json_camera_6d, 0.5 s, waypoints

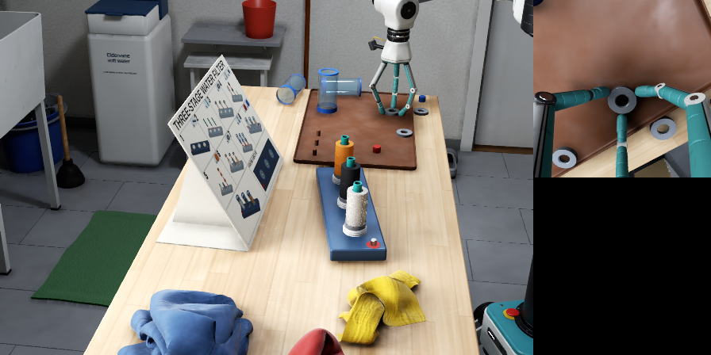R 353 -191 2143, 0 89 46, 96 -13 25, 43, tips 0 -27 199, 24 14 199, -25 14 199. Base. Camera 1642, 0 -89 -46
{"arm": {"position": [0.353, -0.191, 2.143], "rotation": [-0.283, -0.441, 0.852, 0.959, -0.131, 0.250], "gripper": 0.043, "thumb": [0.000, -0.027, 0.199], "index": [0.024, 0.014, 0.199], "middle": [-0.025, 0.014, 0.199]}, "base": [0.000, 0.000, 0.000]}

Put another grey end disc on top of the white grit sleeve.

{"arm": {"position": [0.353, -0.191, 2.143], "rotation": [-0.282, -0.442, 0.851, 0.959, -0.131, 0.251], "gripper": 0.022, "thumb": [0.000, -0.017, 0.198], "index": [0.013, 0.008, 0.197], "middle": [-0.013, 0.007, 0.197]}, "base": [0.000, 0.000, 0.000]}
